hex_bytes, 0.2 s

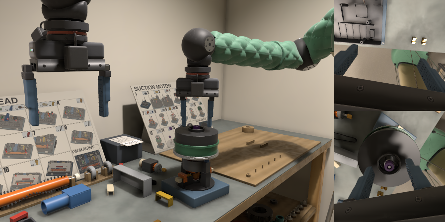R 84 176 775, 1 100 0, 99 -1 -11, 58. L -164 98 488, 0 100 0, 79 0 62, 110. Base. Camera 1204, 0 18 98, 100 -1 0

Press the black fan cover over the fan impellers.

8248496A88188047FF6E9800800800800800800000800800800
